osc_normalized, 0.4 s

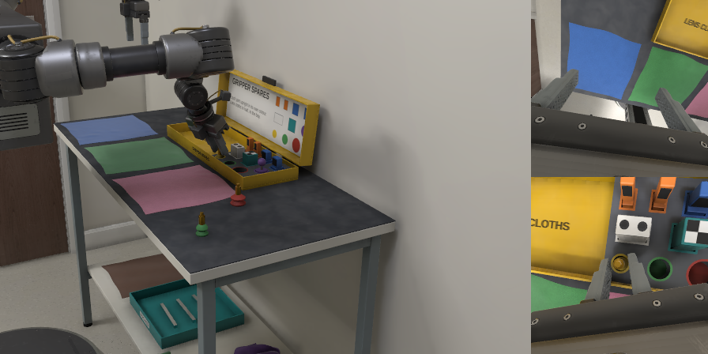R 601 -92 849, 47 15 -87, 29 -96 0, 25. L 541 330 1093, 0 0 -100, 0 -100 0, 110. Base. Camera -215 -1605 1436, 50 78 -36, 85 -53 2

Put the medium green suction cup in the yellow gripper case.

[0.001, 0.000, 0.022, 0.000, 0.000, 0.000, 0.55, 0.000, 0.000, 0.000, 0.000, 0.000, 0.000, -1.00, 0.000, 0.000, 0.000]
